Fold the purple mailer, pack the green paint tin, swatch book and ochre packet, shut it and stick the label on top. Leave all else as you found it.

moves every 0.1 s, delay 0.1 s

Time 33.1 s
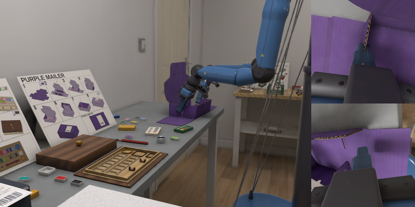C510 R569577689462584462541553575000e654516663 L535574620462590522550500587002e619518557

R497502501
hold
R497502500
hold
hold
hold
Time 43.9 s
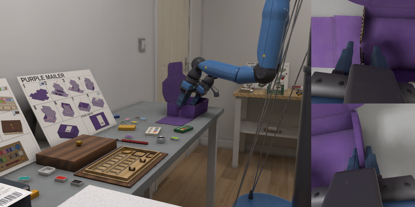C510 R560576671454584528546496589013e666519651 L537565618469592525570504572047e620518557

L497499501492540497500
L496498500492540498500
R501502501 L497497499492539498500
L498497498492539497500
L498497497492540497500
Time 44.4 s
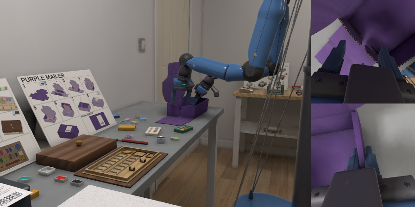C510 R560576671454584527546496589013e666519651 L536563618494597525600505503068e607516563

L496497497492540498500
L496499498492537498500
L498503499495522498500
R501501501502501498507 L499508499498507499489
R501502501 L500508500
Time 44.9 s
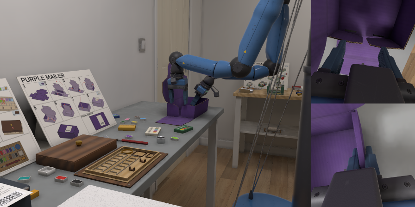C510 R560576671454584527546496589013e667519651 L534564617508599514588499453068e599513568

R501503501 L501506501500500501480
R501504501 L501505502
R501506501 L502506503500500500474
R501509501501500498500 L502507503
R501511501 L502508502
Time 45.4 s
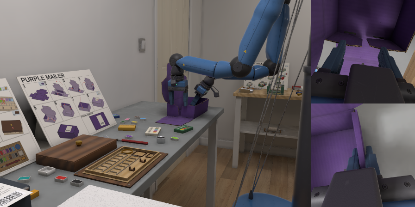C510 R560576671454584528546495589014e666518651 L535566618508599513588500453057e598513569

R501513501 L501507501
R501516501
R501517501
R501516501
R501514501
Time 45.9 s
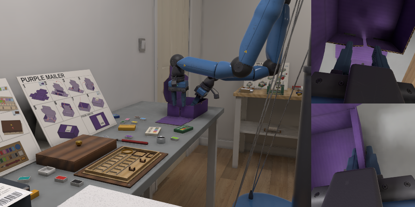C510 R560579671454584528546496589015e665518651 L535567618506599514588501453042e599513569

hold
hold
R498501500500500500500
hold
hold
hold
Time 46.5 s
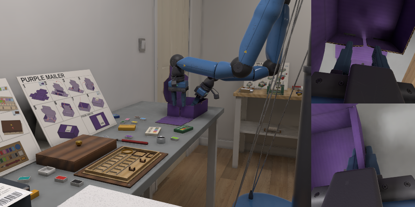C510 R560579671454585526546497589014e666519651 L535567618507599514588501453042e599513568

hold
R499500500500500500500
hold
hold
hold
R499500500500500500500
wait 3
R499501500500500500490
hold
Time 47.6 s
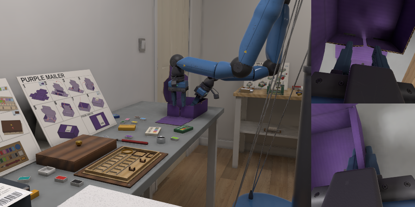C510 R560579671454585525546499589013e666518651 L535567618507599514588501453042e599513568

hold
R500505501502500499500
R501511502505500497500
R502513502
R502514502
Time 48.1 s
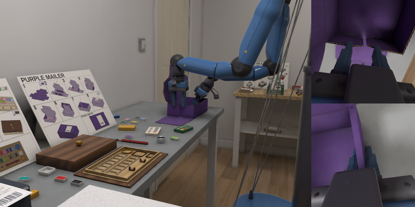C510 R560579671454585526545498589013e665518651 L535567618506599514588501453042e599513569

R502515503
R502516503
hold
R502516502504501498500
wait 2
R498501501500500500500
hold
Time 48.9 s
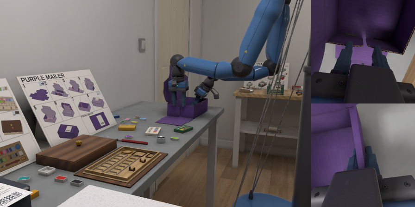C510 R560579671454585525546499589013e666519651 L535567618507599514588501453042e599513568

hold
hold
hold
R499500500500500500500
hold
hold
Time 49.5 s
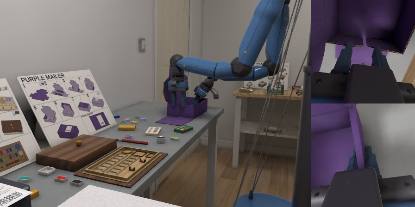C510 R559579671453585525545499589013e666519651 L535567618507599514588501453042e599513568

hold
R500500500500500500510
R500500500500500500505
hold
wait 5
R501508502503500499493
